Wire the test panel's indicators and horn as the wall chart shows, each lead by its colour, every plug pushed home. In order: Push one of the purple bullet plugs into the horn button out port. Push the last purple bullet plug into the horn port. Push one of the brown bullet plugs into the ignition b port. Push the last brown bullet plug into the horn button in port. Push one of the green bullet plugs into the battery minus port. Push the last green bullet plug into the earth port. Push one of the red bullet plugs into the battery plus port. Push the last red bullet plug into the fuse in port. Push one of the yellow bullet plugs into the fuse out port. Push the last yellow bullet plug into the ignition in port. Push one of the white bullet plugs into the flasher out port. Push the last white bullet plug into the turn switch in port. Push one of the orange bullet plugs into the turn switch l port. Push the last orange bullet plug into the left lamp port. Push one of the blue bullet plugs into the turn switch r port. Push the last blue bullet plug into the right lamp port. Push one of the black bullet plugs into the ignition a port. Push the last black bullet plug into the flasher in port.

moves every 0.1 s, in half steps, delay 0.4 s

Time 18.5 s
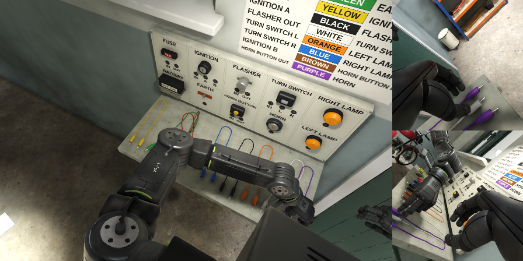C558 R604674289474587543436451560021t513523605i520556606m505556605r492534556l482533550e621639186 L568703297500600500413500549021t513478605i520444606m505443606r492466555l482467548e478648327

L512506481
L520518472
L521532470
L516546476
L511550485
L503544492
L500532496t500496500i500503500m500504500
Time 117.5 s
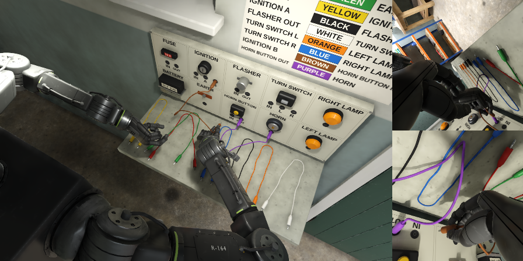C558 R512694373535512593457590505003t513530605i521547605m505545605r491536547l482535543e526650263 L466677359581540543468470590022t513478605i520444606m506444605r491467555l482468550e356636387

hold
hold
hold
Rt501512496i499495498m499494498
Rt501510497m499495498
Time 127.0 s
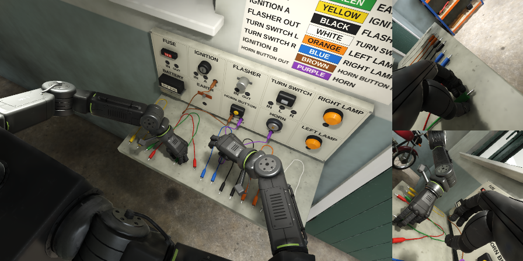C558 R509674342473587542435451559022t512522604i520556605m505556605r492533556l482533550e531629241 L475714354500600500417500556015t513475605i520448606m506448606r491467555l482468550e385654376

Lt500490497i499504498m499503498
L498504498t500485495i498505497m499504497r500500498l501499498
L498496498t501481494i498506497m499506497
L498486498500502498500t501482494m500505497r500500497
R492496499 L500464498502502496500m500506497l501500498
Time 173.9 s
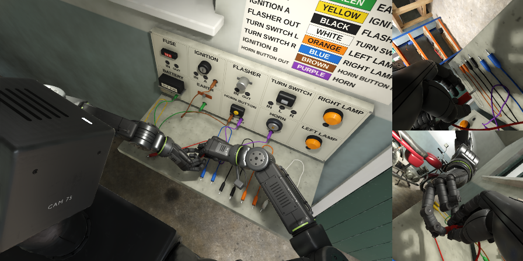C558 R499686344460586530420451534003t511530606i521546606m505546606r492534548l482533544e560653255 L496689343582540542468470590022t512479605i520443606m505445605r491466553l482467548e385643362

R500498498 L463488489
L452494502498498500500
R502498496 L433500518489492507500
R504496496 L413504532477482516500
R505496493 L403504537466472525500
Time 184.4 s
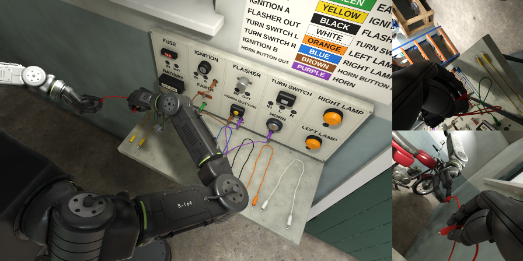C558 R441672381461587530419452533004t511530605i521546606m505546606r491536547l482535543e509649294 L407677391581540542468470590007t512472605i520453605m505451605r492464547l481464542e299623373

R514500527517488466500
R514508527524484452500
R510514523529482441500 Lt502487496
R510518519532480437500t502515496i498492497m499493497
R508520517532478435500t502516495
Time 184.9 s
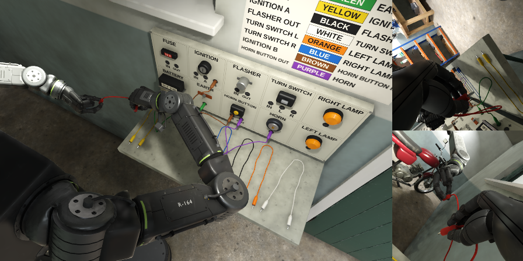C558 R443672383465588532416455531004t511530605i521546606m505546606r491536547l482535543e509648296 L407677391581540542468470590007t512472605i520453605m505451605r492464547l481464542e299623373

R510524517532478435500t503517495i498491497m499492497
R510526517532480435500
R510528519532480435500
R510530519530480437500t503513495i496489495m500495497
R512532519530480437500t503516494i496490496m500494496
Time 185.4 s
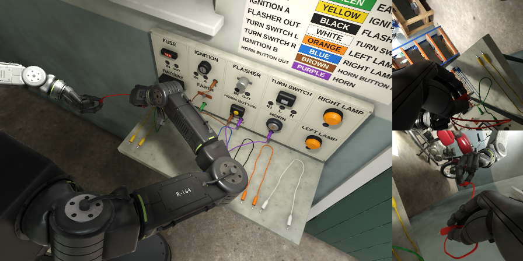C558 R446675389497587549401490511003t510530605i521545606m505546606r491536547l482535543e509643303 L407677391581540542468470590007t513472605i520453605m505452605r492464547l481464542e299623373

R512534519530478437500
R514536521532478435500
R514536521532478435500
R514538523532480435500
R516538523532480437500
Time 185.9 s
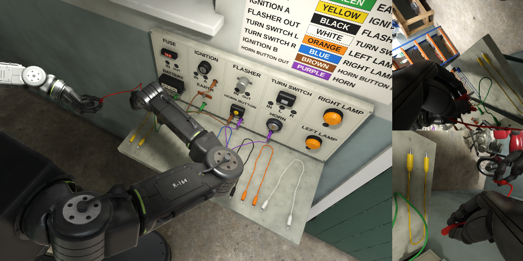C558 R449681393523571567405531500000t510533605i522547606m504543605r491536547l482535543e507640308 L407677391581540542468470590007t513472605i520453605m505452605r492464547l481464542e299623373

R516538523532480437500
R520540524532478437500
R521540528530478437500
R528544538527482443500
R530544545522484452500
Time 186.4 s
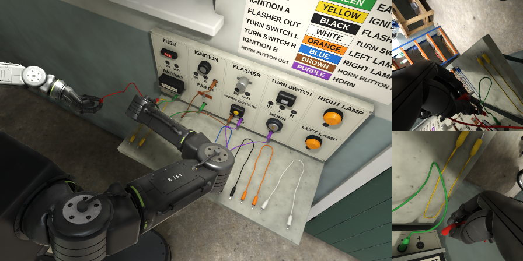C558 R453688400538535586433574499000t510533605i521547607m504543605r491536547l482535543e503643312 L407677391581540542468470590007t513472605i520453605m505452605r492464547l481464542e299623373

R532536545515490468500
R528524540
R518514524
hold
Rt503513496m500495498
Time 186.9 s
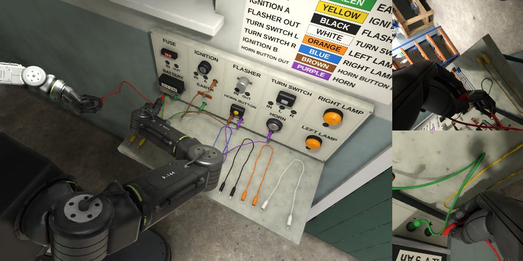C558 R457695407533504594465593509000t510533605i521547607m504543605r491536547l482535543e497648314 L407677391581540542468470590007t513472605i520453605m505452605r492464547l481464542e299623373

Rt503511496i497491497m501496498
hold
Rt503512496
hold
R502498498
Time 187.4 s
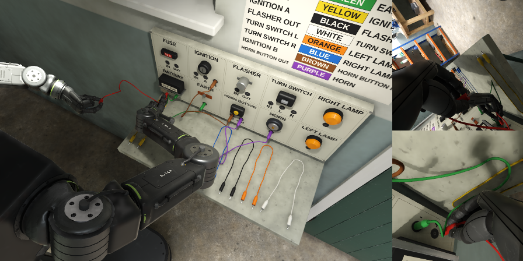C558 R461698413531498595471595511000t510533605i521547607m504543605r491536547l482535543e495649316 L407677391581540542468470590007t513472605i520453605m505452605r492464547l481464542e299623373

hold
hold
R500496502492506505500e495486516
R501492506485514509500
R499490510479518512500
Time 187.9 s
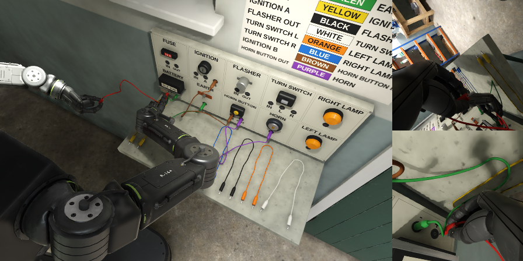C558 R461698413531498595471595511000t512533605i522549607m506543605r491536547l482535543e495649316 L407677391581540542468470590007t513472605i520453605m505452605r492464547l481464542e299623373

R499488510479518512500
R501490508485514509500
R503494506
R505498506
R507498507
R507498509
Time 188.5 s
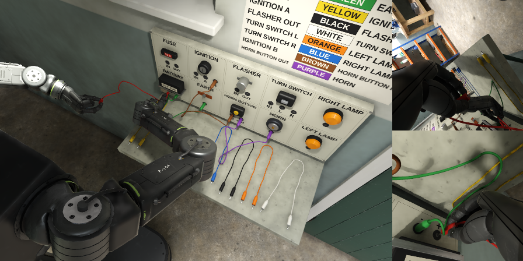C558 R461698415539509592467594504000t512533605i522549607m506543605r491536547l482535543e493646321 L407677391581540542468470590007t513472605i520453605m505452605r492464547l481464542e299623373

R509498511
R509498511
R509498511t502513495i497489496m499496498
Rt502515495i497488496m499495498
R505500506t502516495
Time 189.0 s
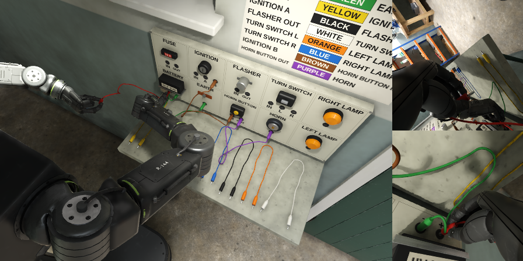C558 R462697417542514590464593502000t512533605i522549607m506543605r491536547l482535543e492644323 L407677391581540542468470590007t513472605i520453605m505452605r492464547l481464542e299623373

hold
hold
Rt503514495m500495498
hold
hold
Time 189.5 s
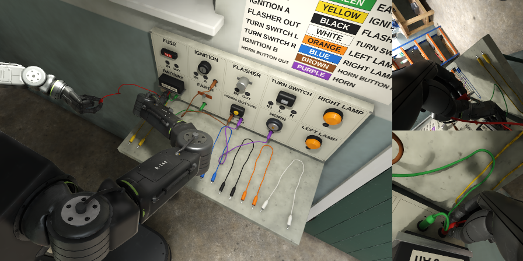C558 R463697418542514590464593502000t511534605i522548607m505542605r491536547l482535543e491644323 L407677391581540542468470590007t513472605i520453605m505452605r492464547l481464542e299623373

R504498500t502512495i496489496m500497498r500500501
R502498498t502502498i498496498m500504499r501498502l500500502
Rt501491499i499505499m500512500r500499505l501498506
Rt501487500i498508499m500514501r500498507l500499504
Rt501486501i497507499m500514502
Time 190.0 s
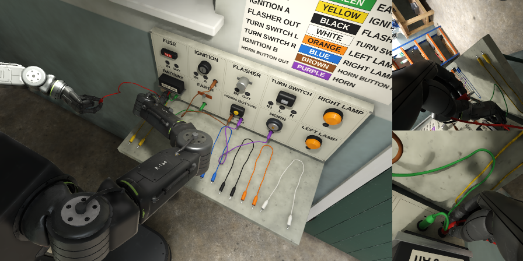C558 R463697418542514590464593502000t512535605i523549607m505541605r491536547l482535543e491644323 L407677391581540542468470590007t513472605i520453605m505452605r492464547l481464542e299623373

R500500496t500492500i498505498m500510501r500500504l500500501
R499498492502498498500i498501499m500503500r500500502l500500501
R497498488506496495500t499495501m500499500
R497500486513490493500t499494501i500499501l500500501
R499502484519486490500
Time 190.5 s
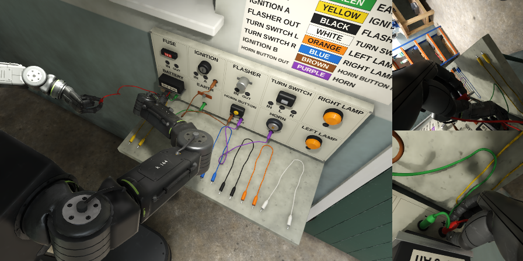C558 R463697418542514590464593502016t513526604i521556606m505555605r492533553l482533547e492644323 L407677391581540542468470590007t513472605i520453605m505452605r492464547l481464542e299623373

R501504484521484488500t499496501l501500501
R503504486521484488500
R501504490517488490500t500499500
R503502492511492493500t500502500l500500501
hold
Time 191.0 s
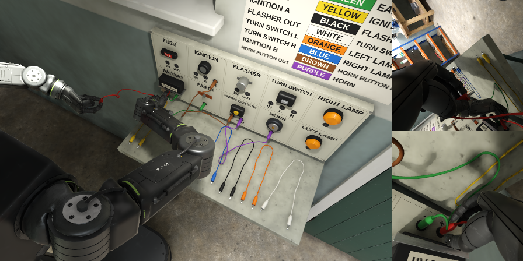C558 R462697417538507592468594506022t513522604i520556605m505557605r492533555l482533549e493646321 L407677391581540542468470590007t513472605i520453605m505452605r492464547l481464542e299623373

R502500496504498498500t500502500
hold
hold
hold
R502498504
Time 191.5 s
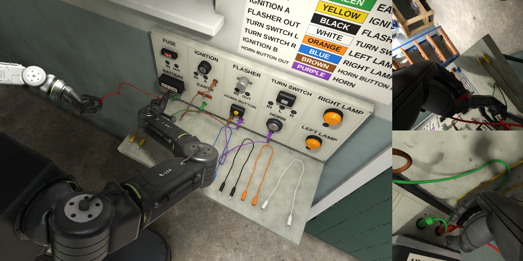C558 R462698415531495595473595514023t512521605i520556606m505556605r492533555l482533550e495649317 L407677391581540542468470590007t513472605i520453605m505452605r492464547l481464542e299623373

R505496508t500504500i500496500m500497500
R505496508t500506500i500494500m500495500
Rt500506500i500494500m500495500
Rt500506500i500493500m500495500
Rt500506500i500493500m500495500
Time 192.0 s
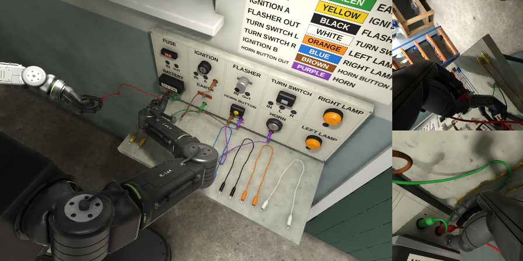C558 R462698415530494595473595515022t512522605i520556606m505556605r492533555l482533550e494649317 L407677391581540542468470590007t513472605i520453605m505452605r492464547l481464542e299623373

Rt500506500i500493500m500495500
Rt500506500i500498499
Rt501507498i499494498m500496498
Rt501516494i497489496m500491496r500500498l500500498
Rt502523490i496487494m499487494
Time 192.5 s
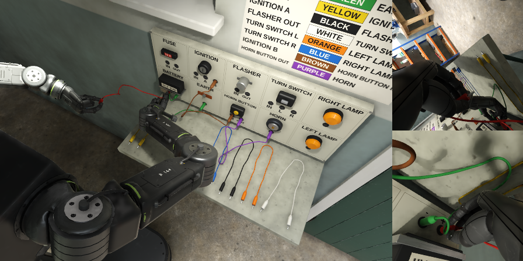C558 R463698417530494595473595515007t513530605i520548606m505550606r492533555l482533550e494649317 L407677391581540542468470590007t513472605i520453605m505452605r492464547l481464542e299623373

Rt502521492i497490496m499489495r500500497l501500498
Rt503522491i498492496m500487494l501501498
Rr500500498
Rm500487494r500500498l500500498
Rr500500498l500500498
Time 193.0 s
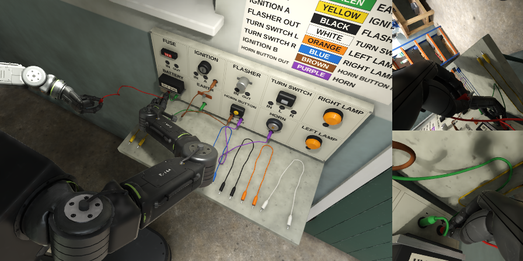C558 R463698416530494595473595515000t512533605i519539605m505549606r492533554l482533549e494649317 L407677391581540542468470590007t513472605i520453605m505452605r492464547l481464542e299623373

hold
Rr500500498l500500498
R502498504
R505498508
R507498511r500501498l500501499
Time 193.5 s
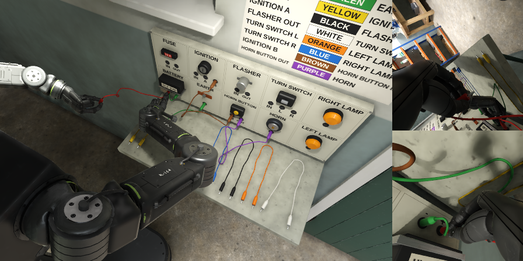C558 R463698416530494595473595515000t511534605i519539605m506549607r492533551l482534546e494649317 L407677391581540542468470590007t513472605i520453605m505452605r492464547l481464542e299623373

R509496515
R512496517
R512498519
R514498523
R516498525r500501499
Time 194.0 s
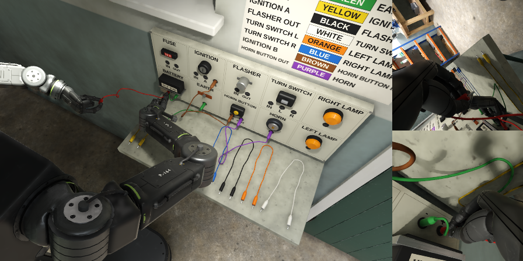C558 R463698416530494595473595515000t511534605i519539605m505549607r492533549l482534544e494649317 L407677391581540542468470590007t513472605i520453605m505452605r492464547l481464542e299623373

hold
hold
hold
R520500520
R522502518
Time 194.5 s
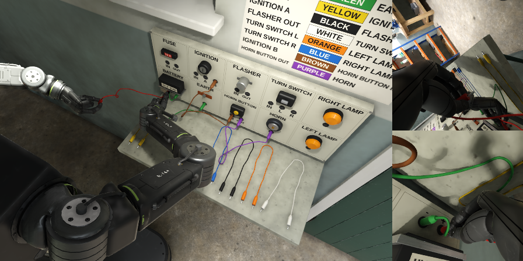C558 R463698417529494595473595514000t511534605i518538604m505550606r492534547l482535543e493649318 L406676390581539542468470590007t513472605i520453605m505452605r492464547l481464542e299623373

R524502520
hold
R516498517
R516498519
hold
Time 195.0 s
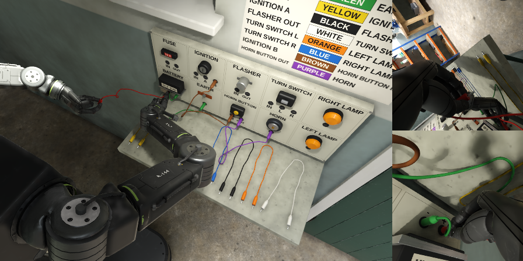C558 R464698417529494595473595515000t511534605i518538604m505550606r492535547l482535543e494649318 L406677390581539543468470590007t513472605i520453605m505452605r492464547l481464542e299623373

hold
hold
hold
R509498507r500501500
R504498496t503515494i500499499m500490496r500500501l500500501
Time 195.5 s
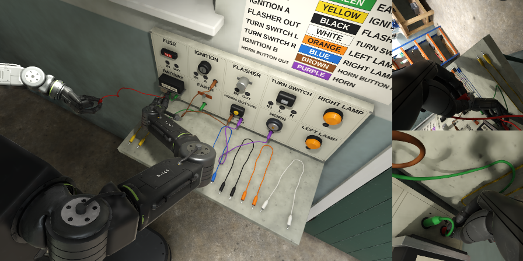C558 R464698418529494595473595514000t511534605i518538604m505550606r492535547l482535543e494649318 L406677390581539542468470590007t513472605i520453605m505452605r492464547l481464542e299623373

R502498496t502501498i502512503m500499498r500499505
R502498496t502490500i502516502m500505499l500499504
R501498494t501488500i501517501m500507499r500499507
R497498486t501488500i501516500m501506499
R485494467t500495500i500511499m501503500l501499503
R473488446498500502500i500503500l501499503
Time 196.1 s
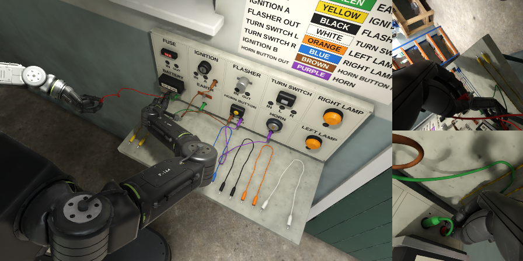C558 R464698418530494595473595515000t511533604i519541604m505551606r492534550l482535544e494649317 L407677391581540542468470590007t513472605i520453605m505452605r492464547l481464542e299623373

R455472424493504515500i500499500
R440456413487510529500
R434446420478514546500i500498500
R438444435471518559500e520476496
R447446453468520565500
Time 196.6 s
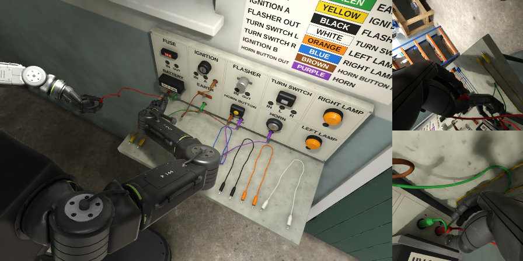C558 R462697412530495595473595514024t513522604i520559605m506557605r492534555l482533549e496649315 L407677391581540542468470590007t513472605i520453605m505452605r492464547l481464542e299623373

R452448462466522569500
R455450468464522570500
R455450470464522570500
R455448472464522570500
R456448476466522571500
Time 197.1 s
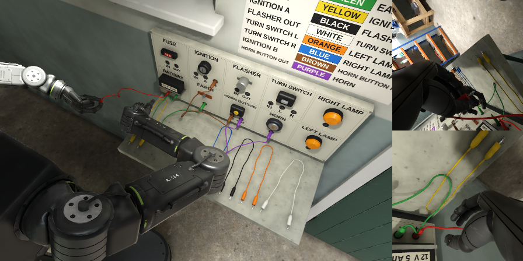C558 R449688398537524590441581503022t513522604i520557605m506557605r492534555l482533550e501646312 L407677391581540542468470590007t513472605i520453605m505452605r492464547l481464542e299623373

R456450478466522571500
R458452480466522571500
R458454482464522570500
R459454486464522572500
R461456488466522571500
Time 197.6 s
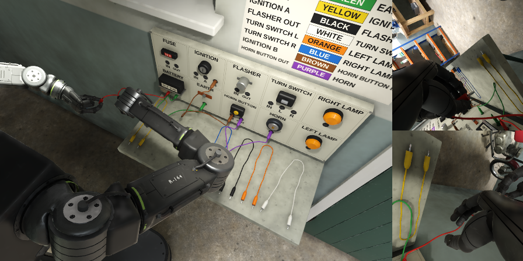C558 R441680392531559575412547499022t513522604i520557605m506557605r492534555l482533550e502643312 L407677391581540542468470590007t513472605i520453605m505452605r492464547l481464542e299623373

R461460490466522569500
R461466491466522569500
R459468494466520569500
R457470496470520565500
R454474500473518557500
